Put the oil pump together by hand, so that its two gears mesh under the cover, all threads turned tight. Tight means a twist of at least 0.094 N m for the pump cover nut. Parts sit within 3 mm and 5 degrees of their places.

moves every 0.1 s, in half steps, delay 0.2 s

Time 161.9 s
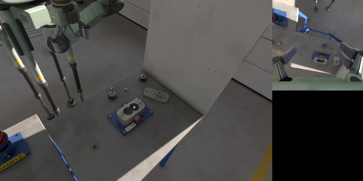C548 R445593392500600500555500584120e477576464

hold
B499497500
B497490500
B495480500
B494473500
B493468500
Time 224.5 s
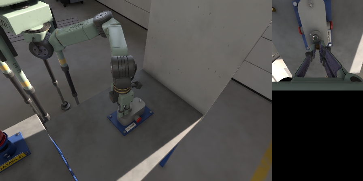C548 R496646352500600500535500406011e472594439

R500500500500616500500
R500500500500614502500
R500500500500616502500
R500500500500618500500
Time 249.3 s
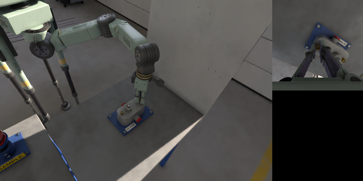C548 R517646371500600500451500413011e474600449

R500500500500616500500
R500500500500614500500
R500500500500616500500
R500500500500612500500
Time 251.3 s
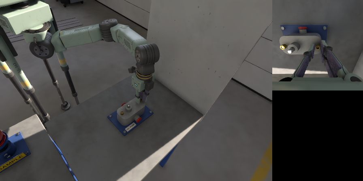C548 R517646371500600500574500567020e475605448

R500500500500450500500
R500500500500402500500
R500500500500386500500
R500500500500388500500
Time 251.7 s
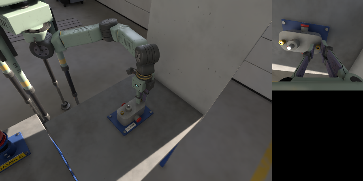C548 R517646371500600500545500589020e475604448

R502500500500386500500
R502500500500386500500
R500500500500386500500
R500500500500386498500
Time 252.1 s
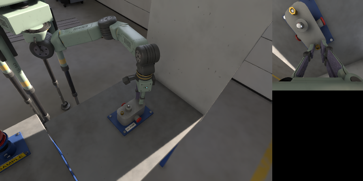C548 R517646371500600500461500592020e474601448

R500500500500386500500
R500500500500386500500
R500500500500386500500
R500500502500386500500
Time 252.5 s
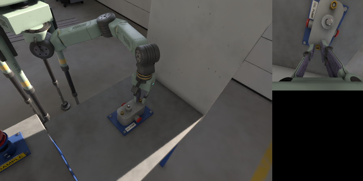C548 R517646370500600500404500529020e473598448

R500498502500386500500
R500500500500388500500
R500500500500384500500e498492498
R500500500500384500500
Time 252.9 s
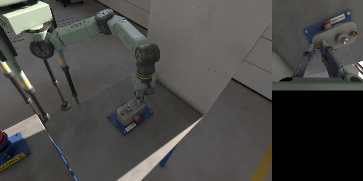C548 R517646371500600500416500446020e471594448

R500500500500386500500e496494503
R498500500500388500500e503508504
R498500500500388500500
R500500500502384500500e498496498
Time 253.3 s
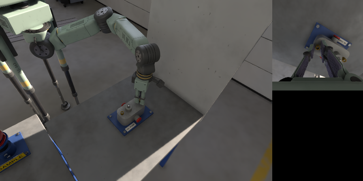C548 R517646371500600500486500401020e471593449

R500498500502384500500e502504498
R500500500500384500500
R500502500500386500500e498498502
R500500500500390500480e502506502
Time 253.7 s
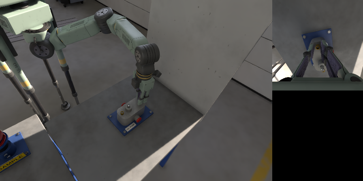C548 R517646371500600500567500426020e471593448

R500500500500432500500
R500500500
hold
hold
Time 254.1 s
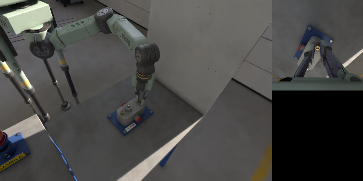C548 R517646371500600500595500470013e471593449

hold
R500500500500500500500
hold
R500500500500508500500
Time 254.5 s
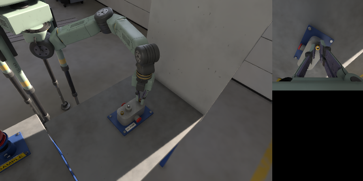C548 R516646371500600500595500469011e471593449

R500500500500548500500
R500500500500590500500
R500500500500612500500
R500500500500614500500
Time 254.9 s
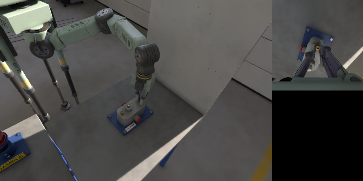C548 R517646371500600500578500438011e472595449

R500500500500614500500
R500500500500614500500
R500500500500612500500
R500500500500612500500
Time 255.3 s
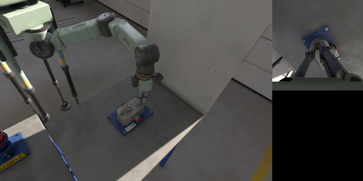C548 R517646371500600500503500400011e473599449

R500500500500614500500
R500500500500614500500
R500500500500614500500
R500500500500616500500
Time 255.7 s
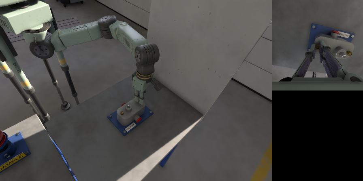C548 R517646371500600500427500432011e474602449

R500500500500612500500
R500500500500614500500
R500500500500614500500e500502500
R500500500500612500500e498494500
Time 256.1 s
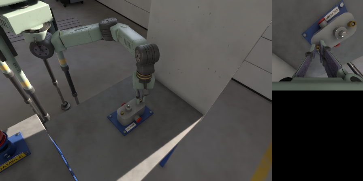C548 R517646371500600500401500513011e475605449

R500500500500614500500
R500500500500614500500
R500500500500614500500
R500500500500614500500e500494498
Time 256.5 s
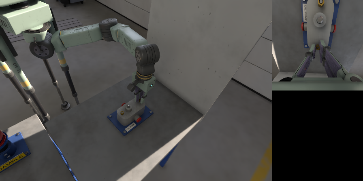C548 R517646371500600500445500584011e475605448

R500500500500614500500e496486501
R500500500500614500500
R500500500500614500500
R500500500500608500500
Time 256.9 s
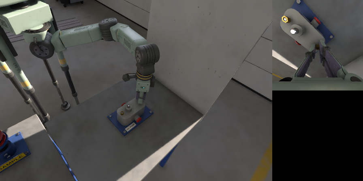C548 R517646371500600500528500596011e475605448

R500500500500572500500
R500500500500528500510
R500500500500508500509
hold
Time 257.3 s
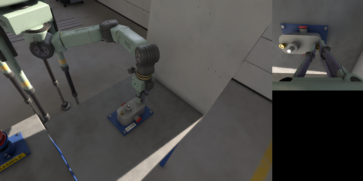C548 R517646371500600500574500567012e475606448

hold
hold
hold
R500500500500452500500
R500500500500402500500
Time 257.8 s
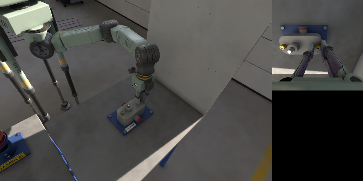C548 R517646371500600500574500567020e475606448

R502498502500388500500
R502498500500386500500
R500500500500384500500
R500500500500384500500
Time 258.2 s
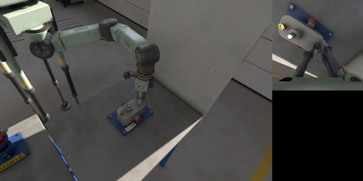C548 R517646371500600500505500600020e475604448

R500500500500386500500
R500500500500384500500
R500500500500386500500
R500500500500386500500
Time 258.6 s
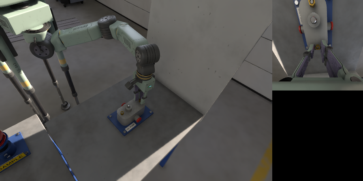C548 R517646371500600500426500567020e474601449

R500500500500384500500
R500500500500386500500
R500500502500384500500
R500498500500386500500
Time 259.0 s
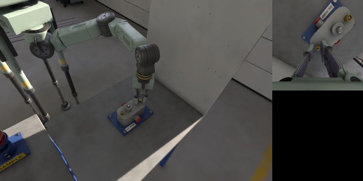C548 R517646371500600500401500486020e473597449

R500500500500384500500
R500500500500386500500e496488499
R500500502500384500500e500498500
R500500500500388500500
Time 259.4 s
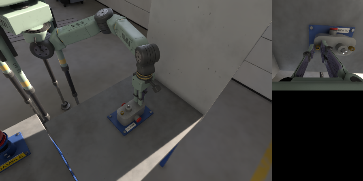C548 R517646371500600500447500415020e471593448

R500500500500388500500e502502500
R498498500500386500500
R500500500500386500500e498494498
R500500500500388500500e502506500
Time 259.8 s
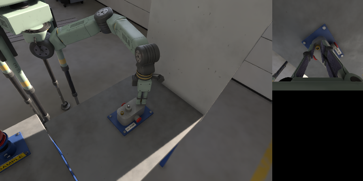C548 R517646371500600500531500405020e471593449

R500500500500384500500e502504500
R500500500500392500480
R498500500500432500500
R498500500500478500500
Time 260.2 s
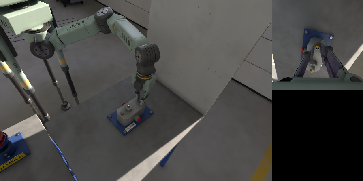C548 R517646371500600500592500461019e471592449

hold
R500500500
hold
hold
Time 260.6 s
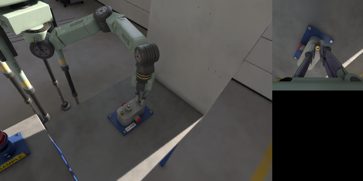C548 R517646371500600500595500470012e471591448

hold
R500500500500508500500
R500500500500548500500
R500500500500592500500
